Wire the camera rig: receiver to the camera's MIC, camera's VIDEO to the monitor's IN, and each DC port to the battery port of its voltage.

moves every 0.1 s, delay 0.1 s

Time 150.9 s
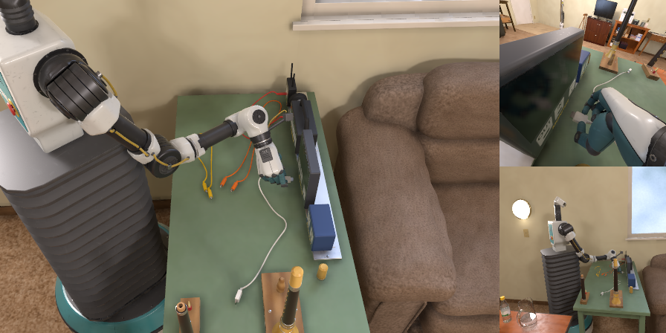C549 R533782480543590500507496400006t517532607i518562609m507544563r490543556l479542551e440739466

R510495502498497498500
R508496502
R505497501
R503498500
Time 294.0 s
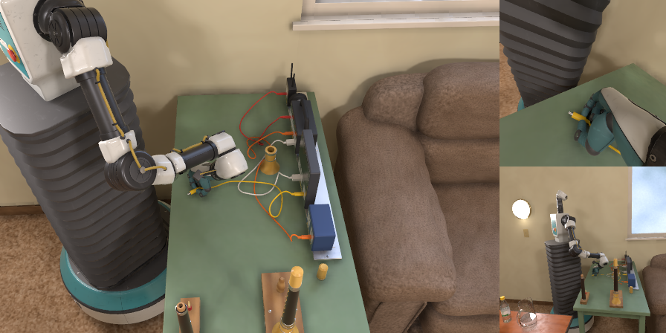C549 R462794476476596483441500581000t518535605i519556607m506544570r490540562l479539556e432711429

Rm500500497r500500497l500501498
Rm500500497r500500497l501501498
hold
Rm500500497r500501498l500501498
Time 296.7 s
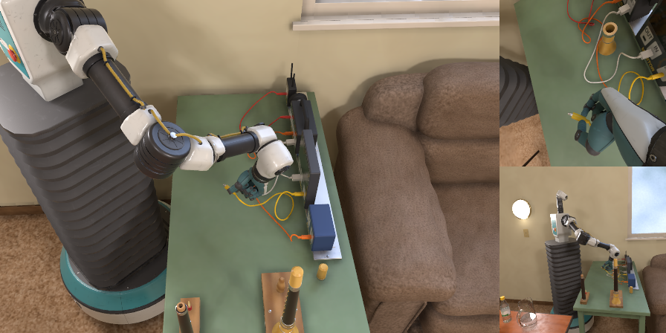C549 R494765451423562483547572551001t518535606i519556608m507545563r490542556l478542551e457676417

R523502489487528491500
R522504490487528491500
R521505491488529490500
R520506492489528489500
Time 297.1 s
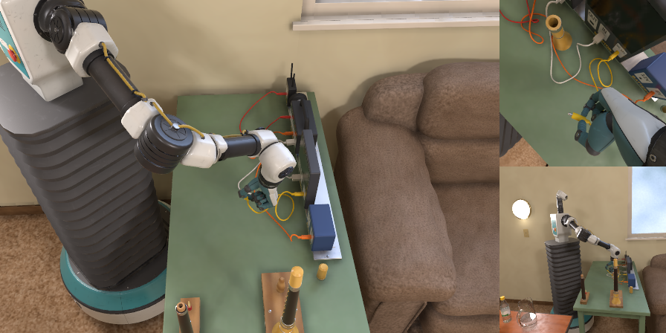C549 R503767447428570501569571515001t518535606i519556608m507545563r490542556l478542551e458671415

R519507494491529487500
R516508496492529487500
R514508498493529487500
R512509499495529486500
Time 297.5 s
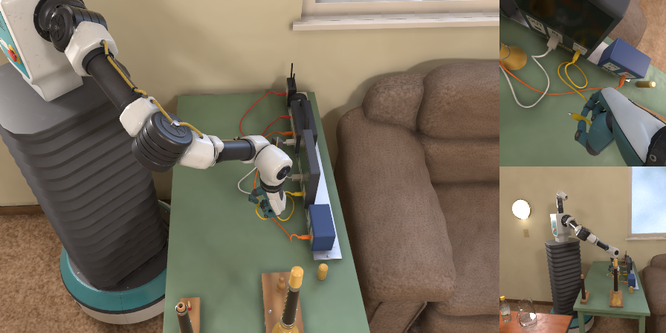C549 R512771445446582518579557477001t518535606i519556608m507545563r490542556l478542551e456670414

R509509500496529486500
R507509499496529486500
R507508498497530486500
R508507496496530486500
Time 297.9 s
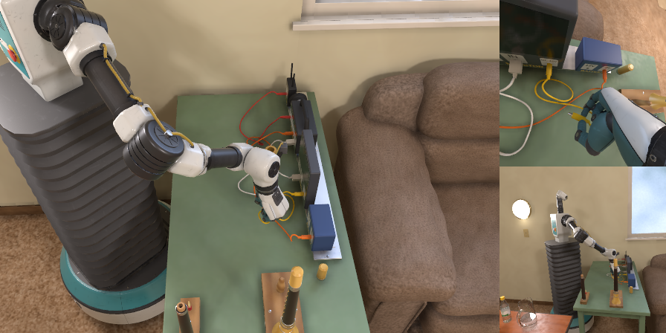C549 R516776445473591530572540443001t518535606i519556608m507545563r490542556l478542551e450677412

R508506493495530486500
R508506492495529486500
R507505491494529486500
R505504492493528487500
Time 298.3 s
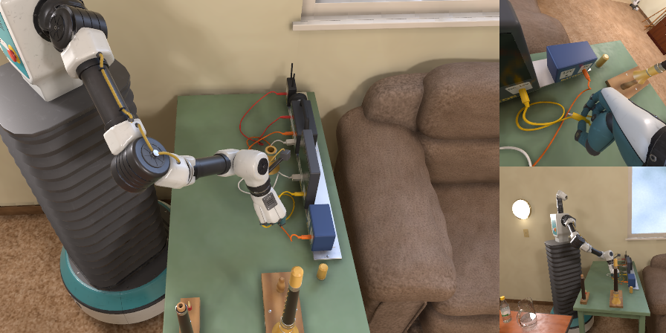C549 R521779441503596529548524416001t518535606i519556608m507545563r490542556l478542551e441691415

R502504494492527489500
R500504496493525491500
R499503498494521493500
R498502500494517495500
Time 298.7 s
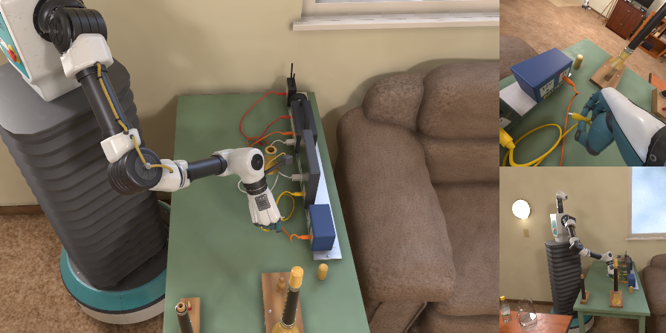C549 R522781439522596517521512403001t518535606i519556608m507545563r490542556l478542551e436705424

R497501501495513496500
R497500502497509497500
R498499502498505499500t502504499r500501500
R499499501499502500500
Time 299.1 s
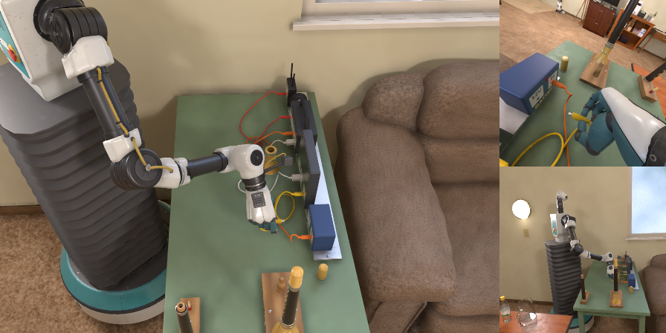C549 R521782438529595507505506400001t518535606i519556608m507545563r490542556l478542551e435710430

hold
hold
hold
R508499502498501500500
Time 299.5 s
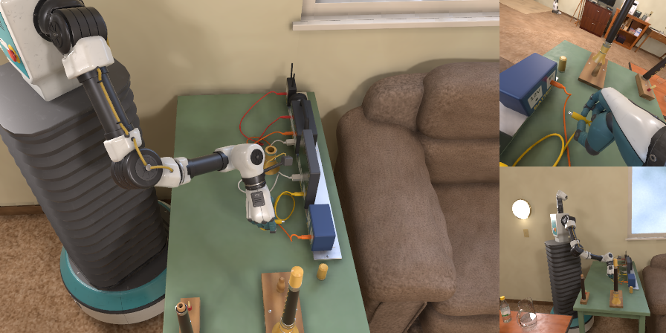C549 R521782438529596506504505400001t519535606i519556608m507545563r490543556l478542551e435710430

R518500502496502499500
R525501503494502499500
R527500503494501500500
R525499504496501500500
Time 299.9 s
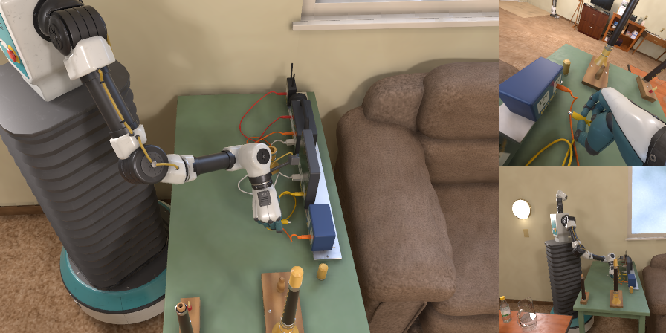C549 R529783438530596500502499400001t519535606i519556608m507545563r490543556l478542551e441714441

R520498503
R514499502
R510498501
hold
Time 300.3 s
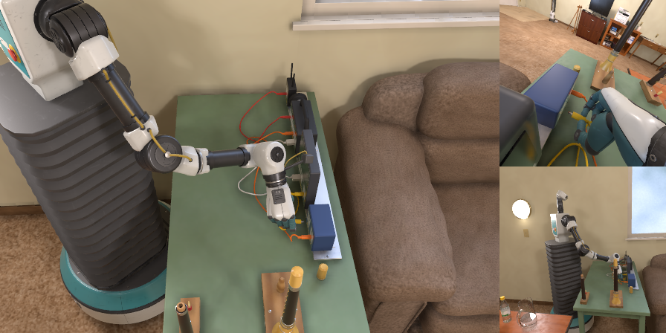C549 R537783439529596498501497400001t519535606i519556608m507545563r490543556l478542551e446715448

hold
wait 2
R500498501
hold
R502498502
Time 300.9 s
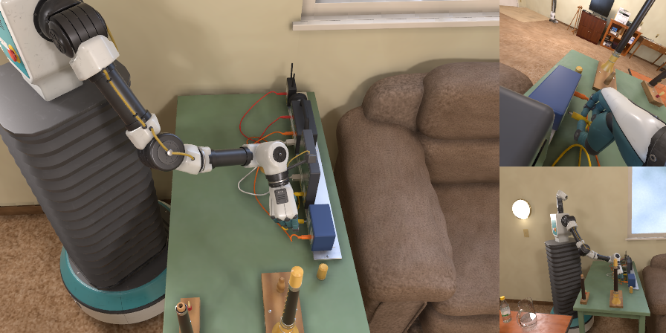C549 R538783439530595498501497400001t519535606i519556608m507545563r490543556l478542551e447715449

R503498502
R503498501
R503498501
R502498501
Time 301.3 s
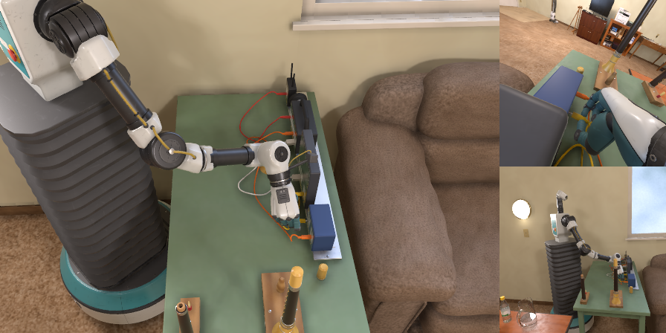C549 R539783439529596498501497400001t519535606i519556608m507545563r490543556l478542551e448715450

R501498501
hold
hold
R502498501t500508496i501492495m500500501r500500501l500500501
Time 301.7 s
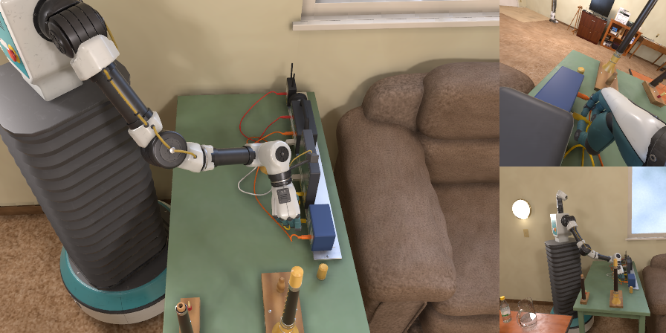C549 R539783440530595498501497400001t518535606i519556608m507545563r490543556l478542551e448715451

R503498501t501513493i502487492
R504498501t502514492i503486491
R504498501t502515493i503485491m500500499r500500499
Rl501500499
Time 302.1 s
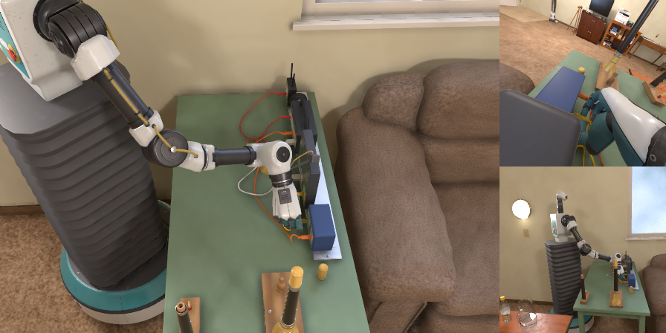C549 R540783439529596498501497400000t517535606i519556608m507545563r490543556l478542552e449714452

R504498501
R504498501i503485490
hold
hold
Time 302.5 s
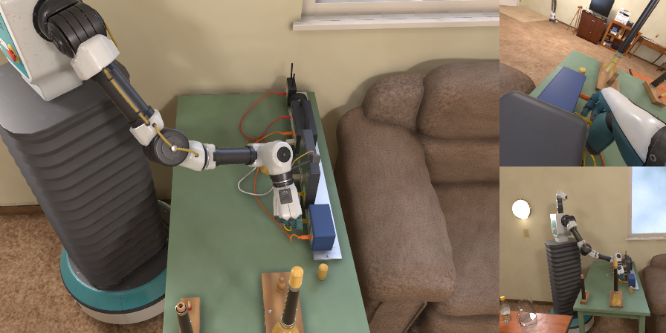C549 R541783439529596497501497400000t517536606i519556608m507545563r490543556l478542551e450714452

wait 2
R503497502
R504497502t505522486i505479483l500500501
R506497503t506527480i507474477
R507497503t506528479i507474476
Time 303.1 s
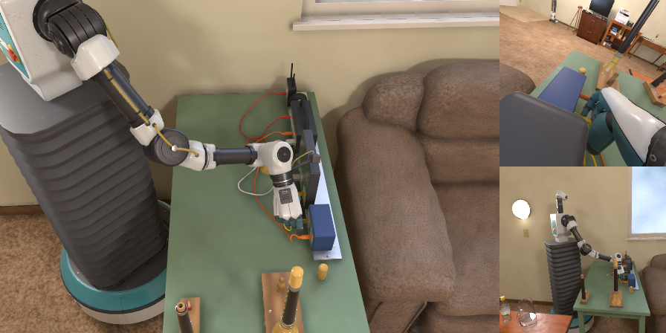C549 R541783440529596498501497400000t517536606i519556608m507545563r490543556l478542551e450714453

R507497503t506529479i507473476
R507497502
R508496503l500500499
R509496503
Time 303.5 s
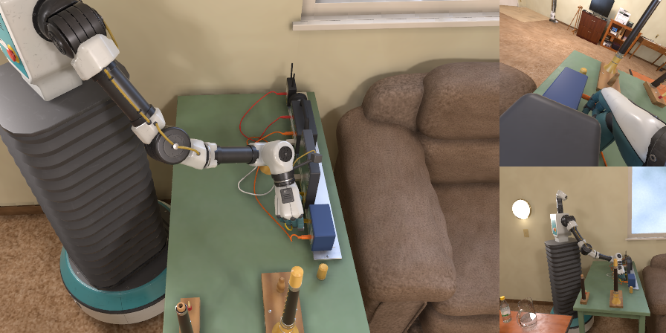C549 R542783440529596497501497400000t516537606i518557608m507545563r490543556l478542551e451714454

hold
hold
hold
R503497502
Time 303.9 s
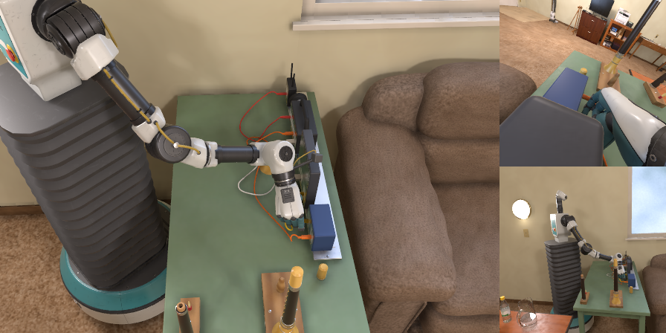C549 R542783440529596497501497400000t516538606i518557608m507545563r490543556l478542551e451714455

R499497502t505522485i506477483
R499497502t502508496i502491496
Rt500499500i500501500
R500497503t500497500i500503500
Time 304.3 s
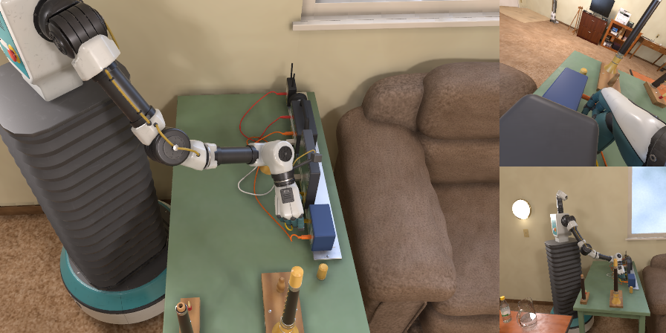C549 R542783440530595497501497400000t516537606i519558609m507545563r490543556l478542551e450714453

Rt500494501i499505499
Rt500489501i498509499m500499505r500500503l501498504
Rt501492501i499509498m500498507r500499504l500499503
Rt501496499i499505499m500498507r500498507l501498506
